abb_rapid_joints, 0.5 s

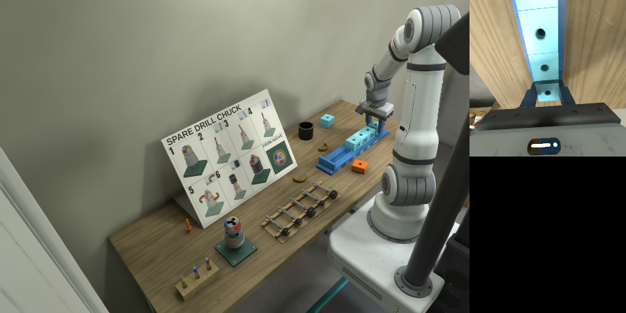R joints 42 10 129 -16 34 -120, 340 -301 943, 0 -21 -98, 100 1 0, 39. Torso joints 456. Base. Camera -199 753 1690, 65 -45 -61, -63 -77 -9
MoveAbsJ [42.3,9.7,128.9,-16.1,34.0,-119.9], vmax, fine, tool0;
g_MoveTo 39.3;
Set_torso [455.7];
Set_base [0.0,0.0,0.0];

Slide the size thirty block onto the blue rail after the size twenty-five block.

MoveAbsJ [37.3,7.1,133.4,-17.7,33.1,-113.5], vmax, fine, tool0;
g_MoveTo 29.3;
